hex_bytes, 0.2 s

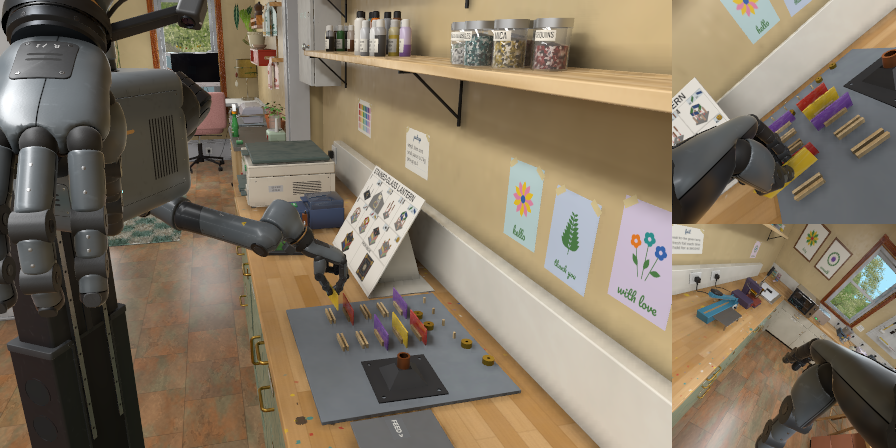R -161 130 333, -1 100 0, 19 1 -98, 96, tips 17 -13 122, 29 106 123, 6 107 125, -18 107 121. L -9 573 1185, 8 100 2, -97 8 -22, 0, tips 17 -39 123, 24 -54 124, 6 -52 124, -13 -41 58. Base. Camera 660, 0 32 95, 100 0 0

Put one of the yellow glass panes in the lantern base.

80080080080080080000080080080080080080080080080080080080067B690685800800800FFF800800800800800800800800800800800800800800800
